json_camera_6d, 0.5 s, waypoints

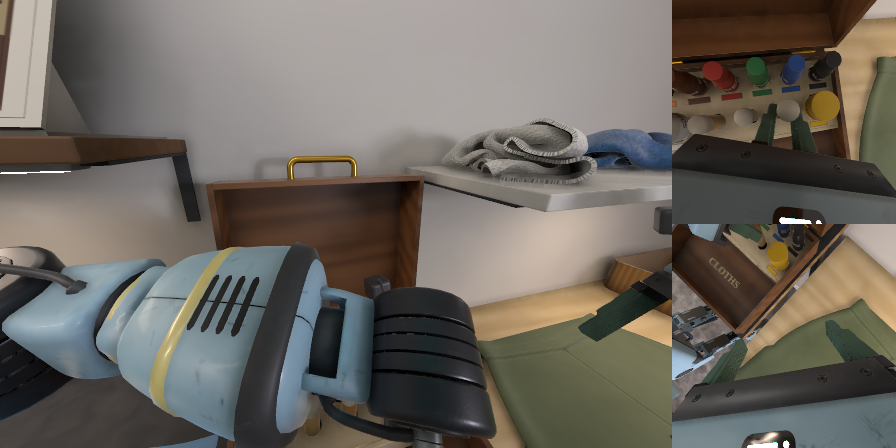R 302 150 224, -43 79 44, 34 -32 89, 110. L 67 221 306, 5 64 76, 100 2 -9, 21. Base. Head -9 20. Camera 396, 0 -94 -34
{"right": {"position": [0.302, 0.150, 0.224], "rotation": [-0.839, -0.529, 0.130, 0.337, -0.317, 0.886], "gripper": 0.110}, "left": {"position": [0.067, 0.221, 0.306], "rotation": [0.077, -0.764, 0.640, 0.996, 0.024, -0.091], "gripper": 0.021}, "base": [0.000, 0.000, 0.000], "head": [-0.149, 0.350]}

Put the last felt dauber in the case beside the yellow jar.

{"right": {"position": [0.302, 0.150, 0.225], "rotation": [-0.835, -0.532, 0.142, 0.349, -0.312, 0.884], "gripper": 0.110}, "left": {"position": [0.068, 0.229, 0.308], "rotation": [0.077, -0.765, 0.640, 0.996, 0.024, -0.091], "gripper": 0.017}, "base": [0.000, 0.000, 0.000], "head": [-0.149, 0.350]}
